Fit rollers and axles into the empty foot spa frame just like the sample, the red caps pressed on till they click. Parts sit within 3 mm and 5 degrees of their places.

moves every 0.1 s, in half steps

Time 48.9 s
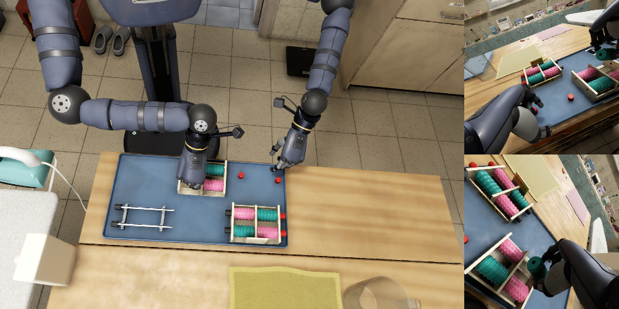C563 R493709331478596518504519402018t515524624i515569625m506545563r490541557l478542551e421658353 L555715349466594501504500600024t515480624i515426626m506456574r490460566l478460559e591641445

hold
R500500500499500502500
R499512497500500506500
R497526497501502513500
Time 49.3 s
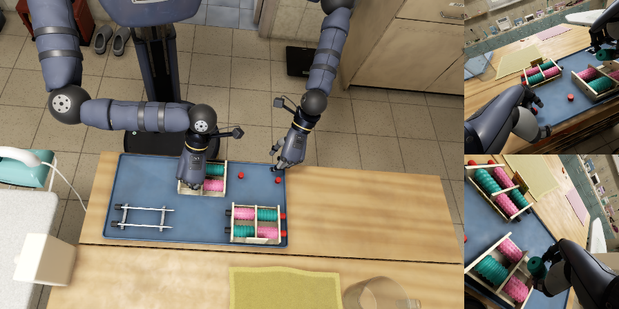C563 R492710331476596518504519402018t515524624i515569625m506545563r490543556l478542551e422658353 L555715349466594501504500600024t515480624i515426626m506456574r490460566l478460559e591641445

R494528498501502520500
R492520499501500524500
R496518500500500526500
R504520501500500526500 L500500500
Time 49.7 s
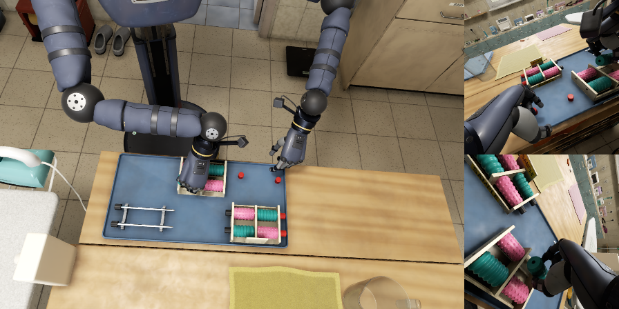C563 R491715330461590519499520402018t516524624i515569625m506545563r490543556l478542551e430658355 L555715349466594501504500600024t515480624i515426626m506456574r490460566l478460559e591641445

R506526500501500524500e557488514
R509530499500500522500t499515496e559482515
R510528497500500517500e553488519
R509524499499500513500
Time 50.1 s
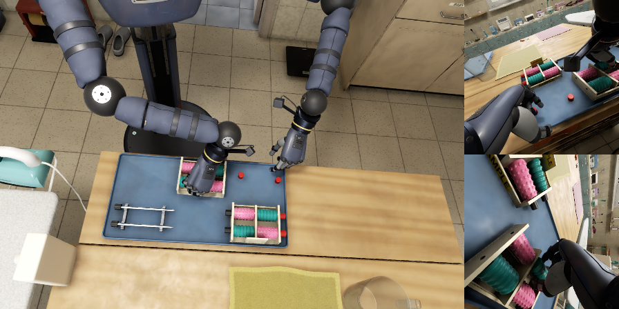C563 R492721330446582520496521402018t515524624i515569625m506545563r490543556l478542551e442655359 L555715349466594501504500600024t515480624i515426626m506456574r490460566l478460559e591641444

R504512500500500506500
R501504503
hold
R500500500
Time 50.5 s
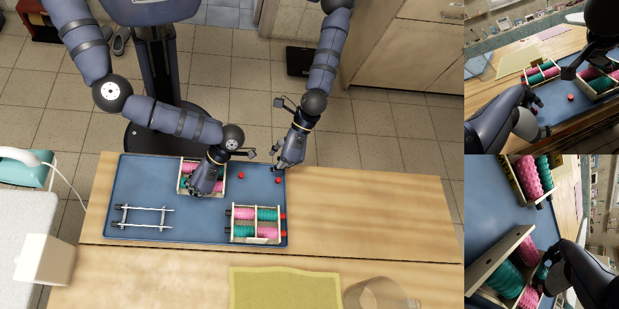C563 R493723331444580520495521402018t514524624i514569625m506545563r490543556l478542551e445655361 L555715349466594501504500600024t515480624i515426626m506456574r490460566l478460559e591641444

Rt501512497i502487497 Lt500497500i500504500
R500500500t500505499i501495499 Lt500496500i500506500
R500502500t500499500i500501500 Lt500496500
R500500500t500498500i500502500 Lt500499500
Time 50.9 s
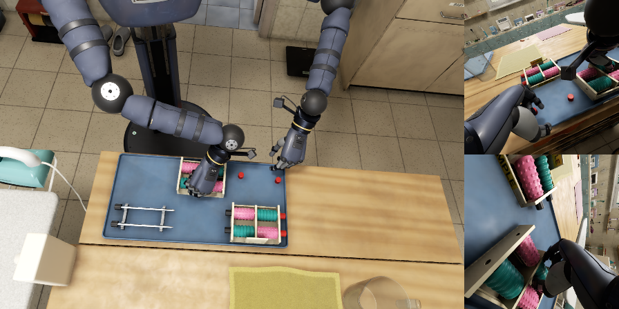C563 R493723330444580520495520402019t514523624i514570625m506545563r490543556l478542551e445655360 L555715349466594501504500600018t515477624i515431626m506456574r490460566l478460559e591641444

R500498500t500498500i500502500 Lt501494499i501507498m500500499r500500499
R500486500 Lt500499500i500502499m500500501r500500501
R498474499i500501500 Lt501494499i501507498m500500499r500500499
R486460492500500496500 L490500498499502491500t500490498i501510498m500500497r500500497l501500497
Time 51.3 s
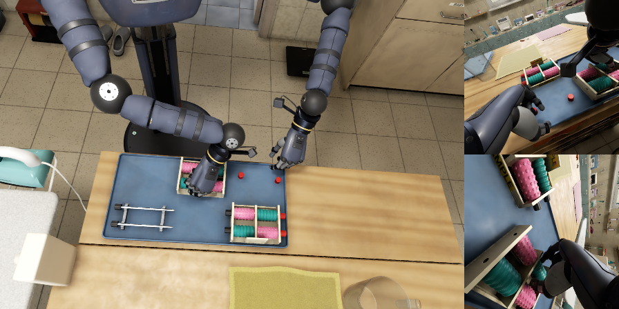C563 R493720330444580520495520402022t514521624i514572625m506545563r490543556l478542551e444654359 L555715349466594501504500600013t515474624i516435624m506456574r490460566l478460559e591641444

R472454485499502487500t501499500i500501500m500499504r500499502l500499501 L476500495500502478500t501487496i502513496
R447468470500506474500m500500506r500500504l501498505 L461498491501500466500t499504501i499493502m500500502r500500502l500500501
R426486460500508463500i501501500m500500506r500499504l500499503e370504459 L453496488497500458500m500500502r500500502l500500502
R413496455497508458500m500500506r500498506l501498505e350504471 L450498485495500453500m500500502
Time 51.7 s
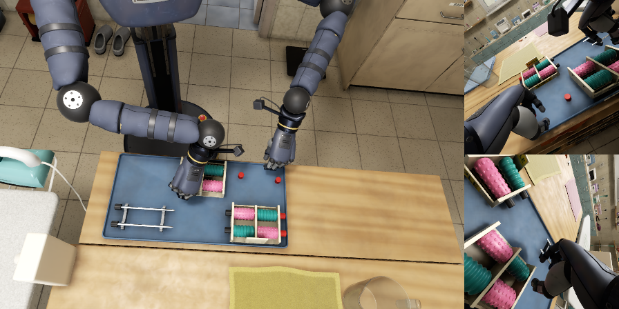C563 R483714324460589520496520402023t515520624i515573625m506544568r490542559l478540554e424654351 L549715347488599501505500600009t515470623i516436625m507456573r490460565l479461558e590643440

R409498453497508454500m500499505r500498505l500499504e344506488 L448498484496500449500m500500501r500500501l500500501
R408498451498508452500m500499504r500500503e343504507 L448498484497500447500
R407498448498508452500r500500502e347500521 L450500485497502447500
R407500448497508454500r500500502l501500501e358494534 L448502486497502447500
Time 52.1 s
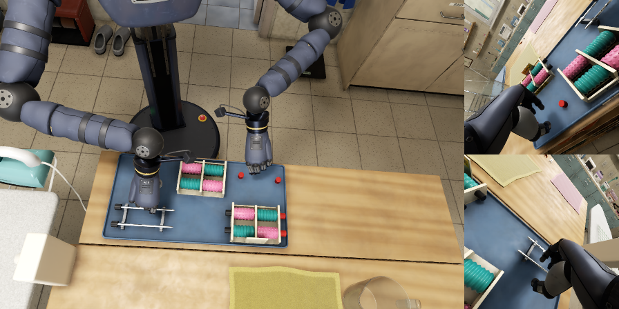C563 R464714313496598519497519402023t515520624i515574625m506543573r490541564l478539558e389654351 L539715344526596499505500600015t515474624i515432626m507456574r490460566l478461559e582651427

R406500450497510454500l501500501e368490545 L448504486498500445500
R406500450498510452500e381484552 L458502488496500455500
R406502450498508452500l500500501e394480555 L472502493498500471500
R424500459496506462500m500500501 L490502498500500485500
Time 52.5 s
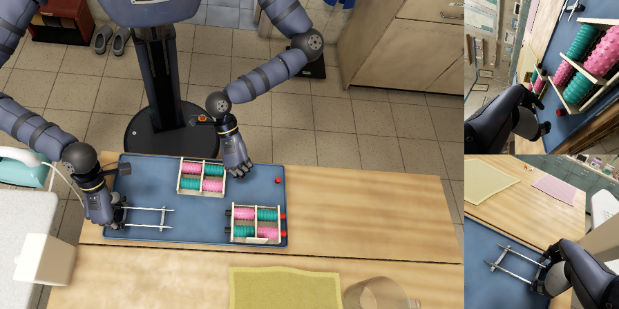C563 R445714302532593517497518402023t515520624i515574625m506543574r490541566l479539559e363651362 L530715341555583497505500600015t515474624i515432626m507456574r490460566l478461559e570657413

R452498475497506475500 L497500501
R479500487499504487500
hold
hold
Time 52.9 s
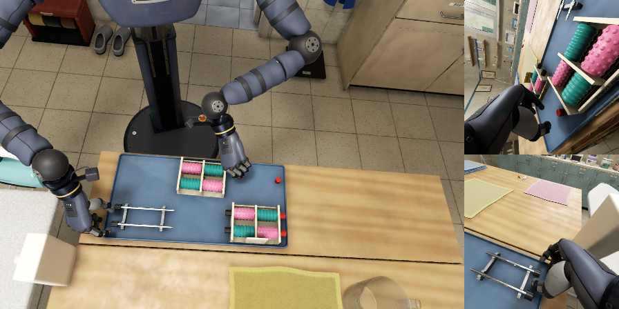C563 R439714298543589514497517402023t515520624i515574625m506543574r490541566l479539560e357650366 L530715341557582496506500600015t515474624i515432626m507456574r490460566l478461559e569657412

R500500500
L500500500
L502504501
L502512501
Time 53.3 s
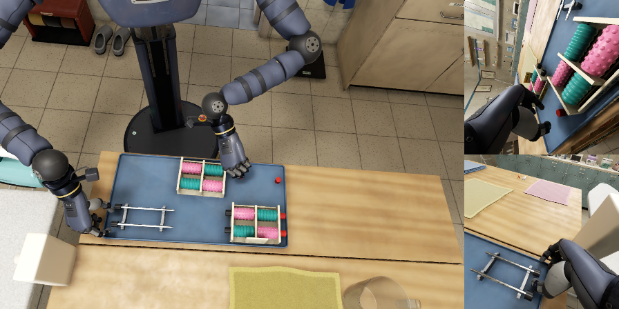C563 R438714298543589514497517402023t515520624i515574625m506543574r490541566l479539560e357650366 L530715341557582496506500600015t515474624i515432626m507456574r490460566l478461559e569657412

L502522501
L500532500
L500536500
L500534500
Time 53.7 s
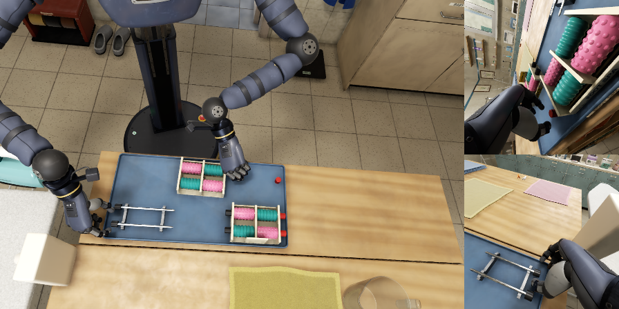C563 R439714298543589514497517402023t515520624i515574625m506543574r490541566l479539560e357650366 L531721341557582497505500600015t515474624i515432626m507456574r490460566l478461559e568660413

L500528500
L502518501
L500508500
hold
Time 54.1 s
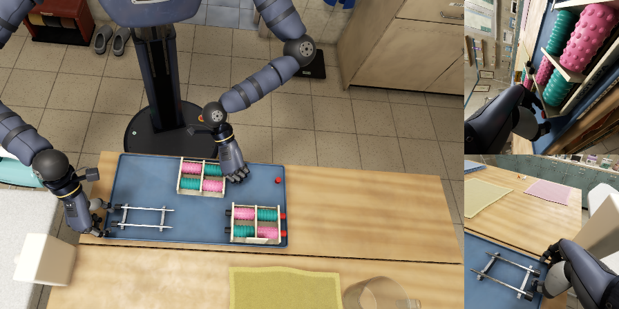C563 R439714298543589514497517402023t515520624i515574625m506543574r490541566l479539560e357650366 L531726341557582497506500600015t515474624i515432626m507456574r490460566l478461559e566662414

L500500500
hold
Lt500499500i500502500
R500504500t500504500i499496500 L500502500t500495500i500506500
R500512500
R500522500i500496500 L498502499t500496500i500506500
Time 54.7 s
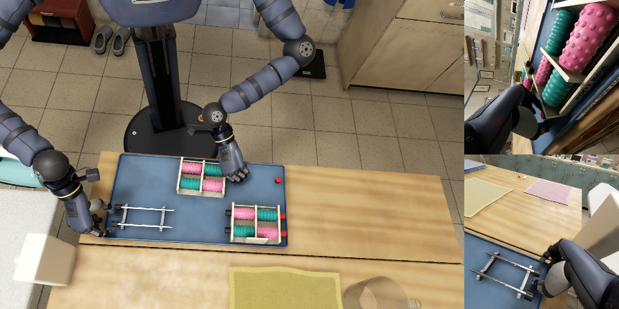C563 R439715298543589514497517402019t515523624i515571625m506543574r490541566l479539560e357650366 L531726341557582497506500600010t515471624i515436626m507456574r490460566l478461559e566662414

R500530500t500499500i500499500 L498502499t500496500i500506500
R500534500t501504499i501495499m500501499r500500499l500500499 Li501506500
R502536501t500501500i500498500m500501500r500499500l501500500 Lt501499500i501503499
R502528501t500503500i500496500 L502492501501500503500t501493498i501508497m500500499r500500499l501500499
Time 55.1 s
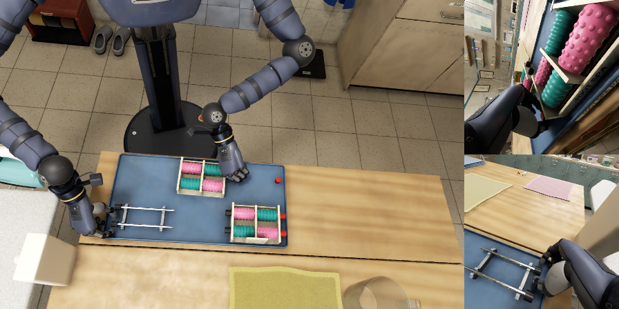C563 R439721298543589514497517402016t515525623i515568625m506543574r490541565l478539559e359653366 L530726341557582496506500600007t514470625i515440626m507456574r490460566l478461559e566662413

R500518500t501508499i501491498m500500497r500500498l500500498 L502484501500502506500t502486496i502514495m500500497r500500497l501500497e513486501
R500508500t500501501i500499500m500500501r500501500l500499500 L501482496499504514500t502483494i503515494
Rt501506499i501494499m500500499r500501499l500500499 L504486495497504525500m500500497r500500497
R499500502t499495501i499506501m500500502r500500502l500500501 L506488491496506533500t502483494i503516494m500500497r500500497l500500498
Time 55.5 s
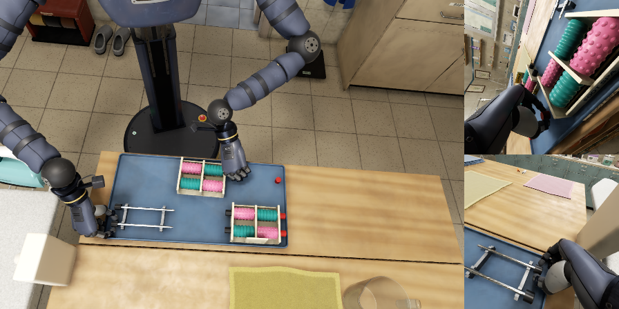C563 R439725298543589514497517402009t516529624i516564624m506544573r490541565l479539559e360654367 L530724340550586495508501600005t515468624i517442625m507456572r491460563l479461557e570659416

Ri499504501 L505494493495508535500t502484495m500500497l500500498
L506494491495508539500m500500497r500500497l500500498
L504494489494508547500m500500497r500500497l500499498
L507496488493510551500e534478539
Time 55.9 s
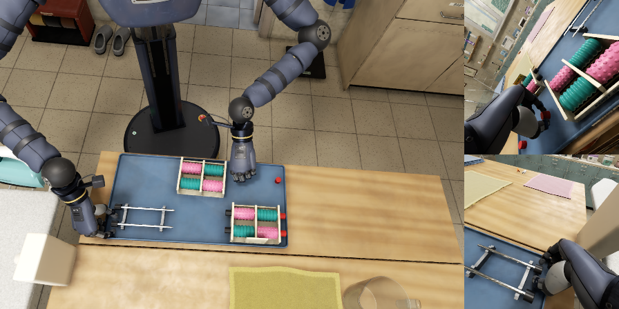C563 R439725298543589514497517402015t515525624i515568625m506544574r490540566l478539559e360654367 L530722338519598489512509599004t515468624i517441625m507456568r491460560l479460554e578656424

L506498490492510553500i501516494m500500497r499499498l500499498e530476533
L507496488492510553500
L507498488494510554500t503484495m500500497r500499498l500499498
L505498487493510549500
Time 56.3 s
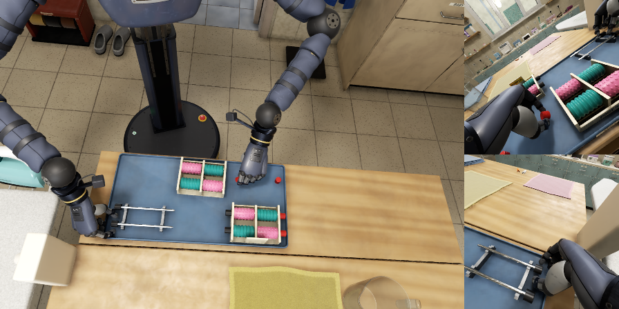C563 R439724298543589514497517402016t515525624i515568625m506544574r490540566l478539559e360654367 L530722335484597484514518597005t515468624i516441625m507456565r490459558l478459552e583651429

L503498488494508543500
L504500489493506538500m500499499r499498499
L508498486493504540500e489438431
L508498484492506546500e475470438
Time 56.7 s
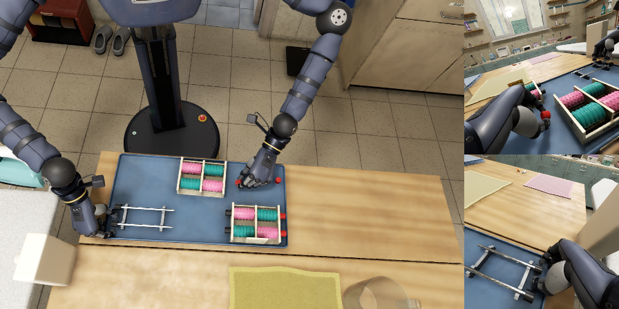C563 R439724298543589514497517402016t515525624i515568625m506544574r490540566l478539559e360654367 L530721332453586481512528595005t516468624i516441625m507456563r490458556l478458551e584638418

L504502489494512554500e465514452
L504502489493512555500e459550467
L500504494496510543500e463556479
L500502496497506529500
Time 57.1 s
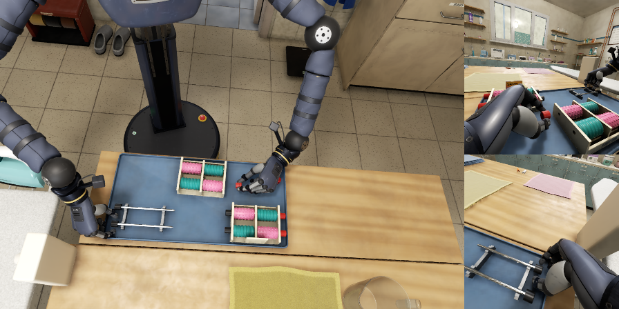C563 R439725298543589514497517402016t515525624i515568625m506544574r490540566l478539559e360654367 L530721329421559483507536593005t516468624i516441625m507455563r490457556l478458551e576645410

L499500497499502514500
L498500499498500506500
hold
hold
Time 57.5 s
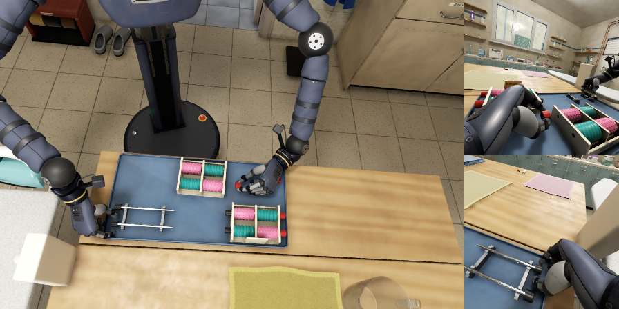C563 R439725298543589514497517402016t515525624i515568625m506544574r490540566l478539559e360654367 L530721329417553483505538592005t516468624i516441625m507455563r490457556l478458551e573648410

Rt500501500i500499500
Rt500505500i500495500
R500502500
Rt500504500i500495500
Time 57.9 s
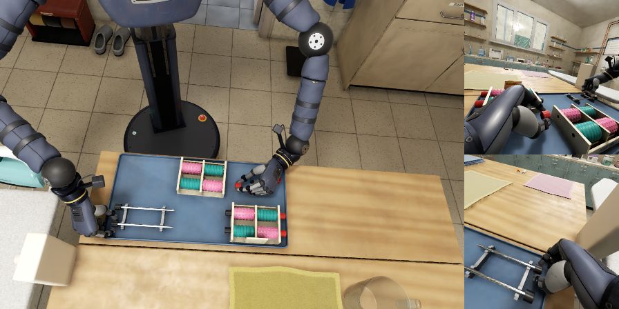C563 R439725298543589514497517402009t515529624i515564626m506544574r490540566l478539559e360654367 L530721329417553483505538592005t516468624i516441625m507455563r490457556l478458551e573648410

Rt500504500i501494500
Ri501495500
Rt500504500i501494500
Rt500505499i500494498r500500499
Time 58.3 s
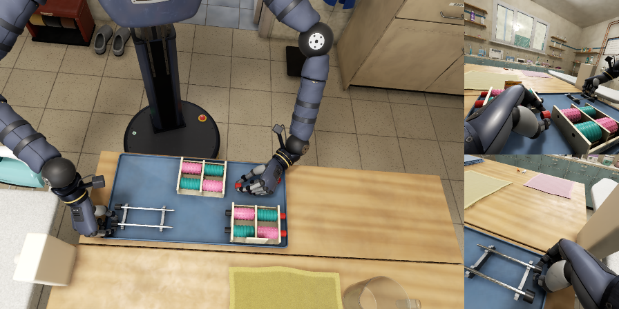C563 R439725298543589514497517402006t515531625i516560626m506544574r490540566l478539559e360654367 L530721329417553483505538592005t516468624i516441625m507455563r490457556l478458551e573648410

Rt501511497i502488496m500500497r500500497l501500498
Rt502516494i503484493
R499496502m500500497r500500497l501501497
R499488502t501517495i502483494m500500497r500500497
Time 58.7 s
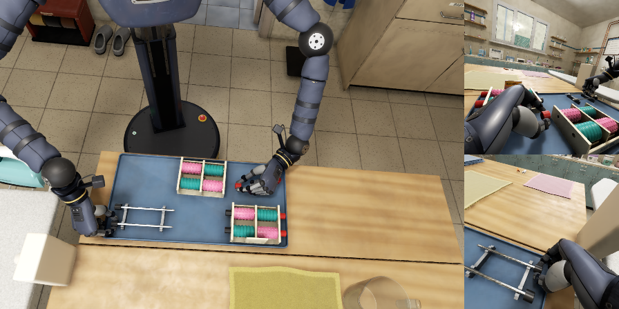C563 R439725298543589514497517402004t516532624i516559625m506544571r490540563l479539557e360654367 L530721329417553483505538592005t516468624i516441625m507455563r490457556l478458551e573648410

R498478506m500500497r500500497l501500498
R494468526503500499500m500500497r500500497l500500498
R488464547508500497500
R482474568510500496500m500500497r500500497l500500498 L499498502
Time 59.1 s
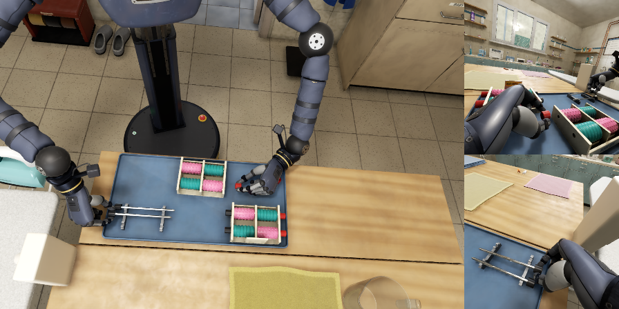C563 R437718306544588517497521402004t515532624i516559626m507544568r490540560l479540554e355651369 L530721329417553483505538592005t516468624i516441625m507455563r490457556l478458551e573648410

R478486577510502496500e454470529
R478496582510502496500m500500497r500501497l500501498
R478502582511502494500
R478516582513502494500m500500497l500501498
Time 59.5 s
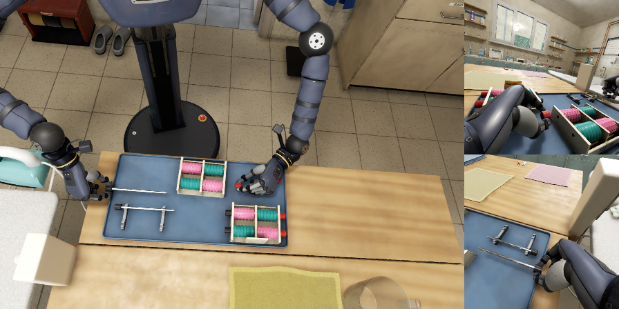C563 R432717324548585523495529404004t515532624i516559626m507544565r491541557l479541552e345645376 L530721329417553483505538592005t516468624i516441625m507455563r490457556l478458551e574648410

R481524574512500496500m500501498r499501499l500501499 Lt501483495
R486522552508500497500
R493516529505500498500
R497510512r500502499
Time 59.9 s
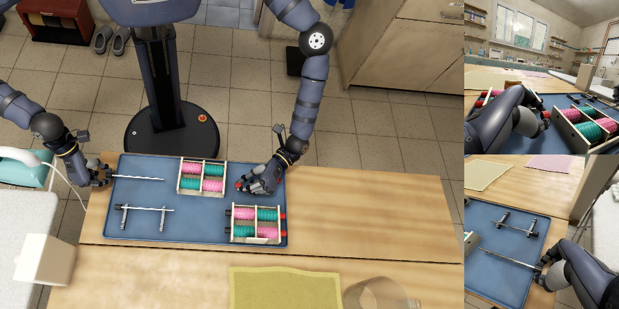C563 R429722334550582527496534406005t515532624i516559626m507545563r490542556l478542551e341643381 L530720329417553483505538592005t515468624i516441625m507455563r490457556l478458551e574648410

hold
R500500500
hold
hold
R509502499500502500500
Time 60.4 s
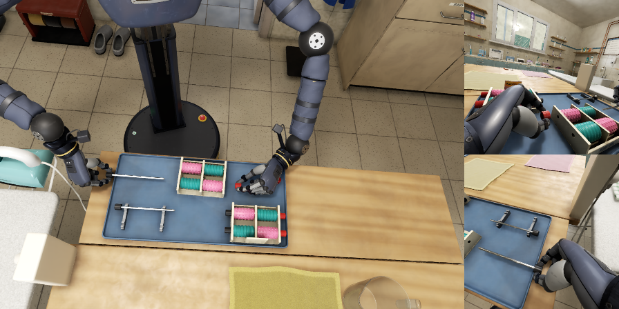C563 R429722334549582528496534406005t515532624i516559626m507545563r490543556l478542551e341643381 L530720329417553483505538592005t515468624i516441625m507455563r490457556l478458551e574648410

R519506497500504500500
R530508495
R534506496500502500500
R527502498
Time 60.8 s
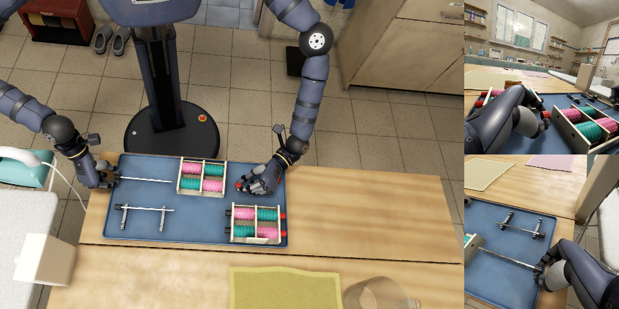C563 R436723333550582527494534406005t515532624i516559626m507545563r490543556l478542551e345648379 L530721329417553483505538592005t515468624i516441625m507455563r490457556l478458551e574648410

R515500500
hold
hold
hold
R504498500
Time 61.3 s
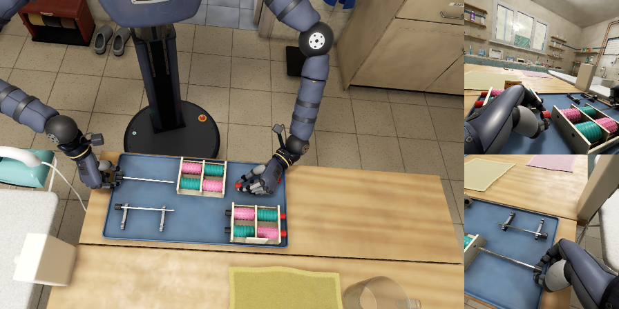C563 R437723333550582527494534406005t515532624i516559626m507545563r490543556l478542551e346650379 L530721329417553483505538592005t515468624i516441625m507455563r490457556l478458551e574648410

R509498499
R513498499
R518498498
R520498499501502503500
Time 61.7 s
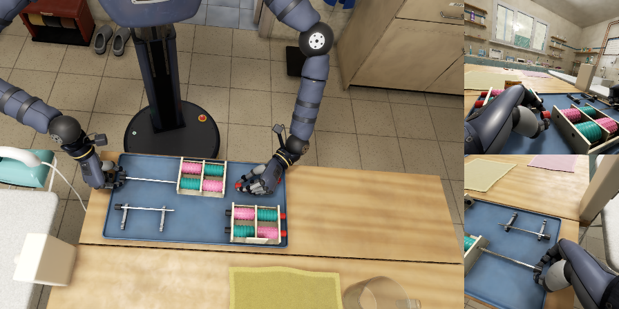C563 R440723333550582527494534406005t515532624i516559626m507545563r490543556l478542551e347651378 L530721329417553483505538592005t515468624i516441625m507455563r490457556l478458551e574648410

R522498500500502504500
R520498499
R512500498e508500490
hold
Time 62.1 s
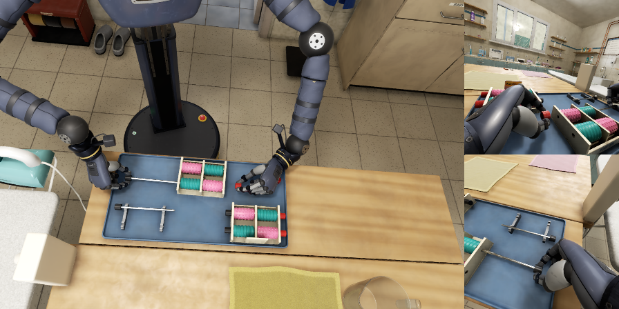C563 R444723333549583526492534406005t515532624i516559626m507545563r490543556l478542551e350653375 L530721329417553483505538592005t515468624i516441625m507455563r490457556l478458551e574648410

Rt503517495
R499500502
hold
hold
hold
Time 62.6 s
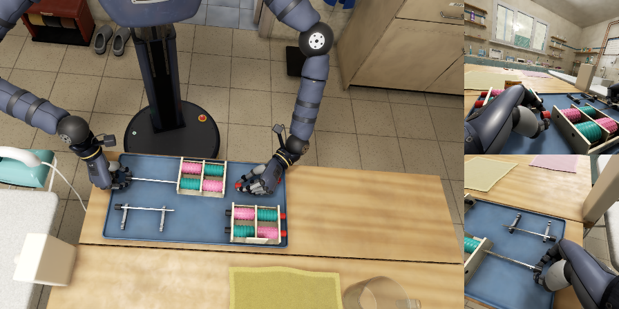C563 R444723333549583526492534406005t515533624i516559626m507545563r490543556l478542551e350653375 L530721329417553483505538592005t515468624i516441625m507455563r490457556l478458551e574648410

R511500500 L498502499507500498500
R520500499 L494506498516500498500
R531500497 L493508497526500495500e502482490
R539500498 L491510496532502495500e500480489
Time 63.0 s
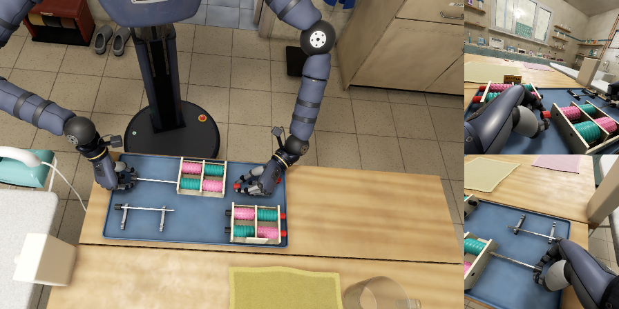C563 R449723333549583526493534406005t515533624i516559626m507545563r490543556l478542551e353655374 L528722329418557491506524597005t515468624i516441625m507455563r490457556l478458551e574645408

R544500498500498500500 L494508498525500497500e500486489
R544500498 L496506499514500497500e498490493
R544498498
R541500499 L498500499503500499500
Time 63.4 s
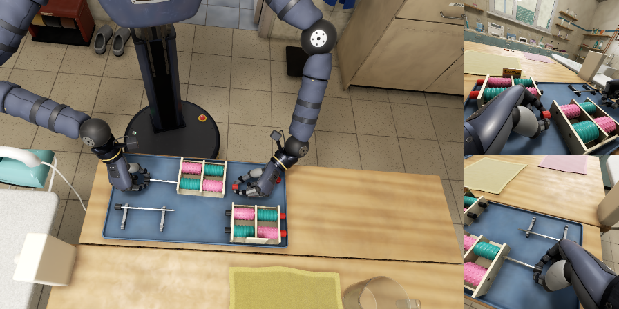C563 R458723332549583527493534406005t515533624i516559626m507545563r490543556l478542551e361660371 L528724329419559497507514599005t515468624i516441625m507455563r490457556l478458551e573643407

R530500499
R517500500501500498500 L500498500t503483495
R506500500
hold
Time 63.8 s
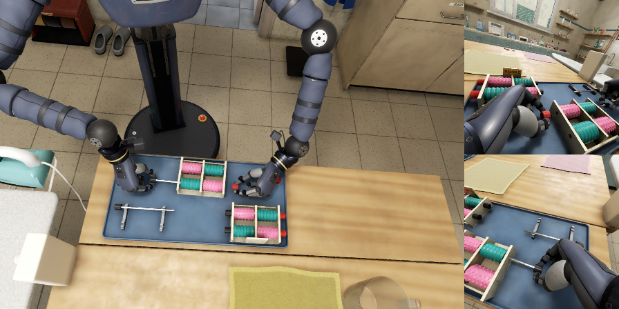C563 R462723332549583527494535406005t515533624i516559626m507545563r490543556l478542551e364662369 L528723329419559497506513599005t515468624i516441625m507455563r490457556l478458551e573643407

hold
hold
R509498499
R520498499
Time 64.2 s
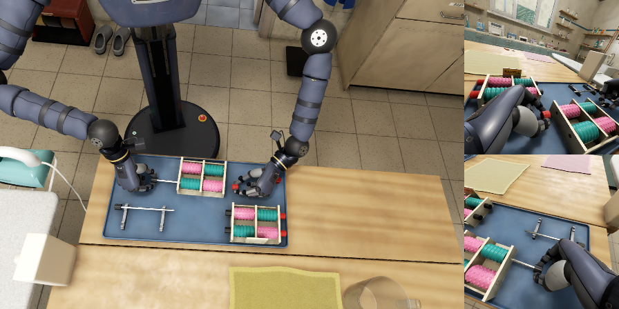C563 R463723332549583527494535406005t515533624i516559626m507545563r490543556l478542551e365663369 L528723329419559497506514599005t515468624i516441625m507455563r490457556l478458551e573643407

R531500497 L498500499
R540500497 L496500500
R546498499498500499500 L491500501497502501500
R544498498 L489500500
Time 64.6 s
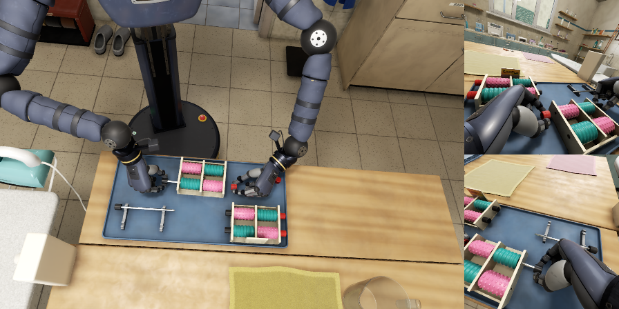C563 R471723332549583527494534406005t515533624i516559626m507545563r490543556l478542551e372666367 L527723329419559497507514599005t515468624i516441625m507455563r490457556l478458551e573643407

R540498497 L487500499
R531500497 L487500501
R520498499 L487500501
R511498500 L488500502
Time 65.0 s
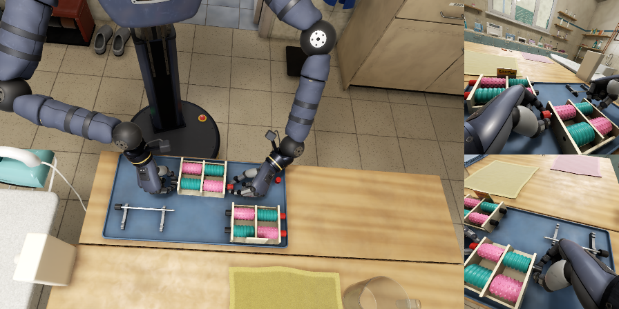C563 R478723331549583527494534406005t515533624i515560626m507545563r490543556l478542551e378668366 L524723329419559497507515599005t515468624i516441625m507455563r490457556l478458551e573643406

L490500503
hold
L498500499
hold
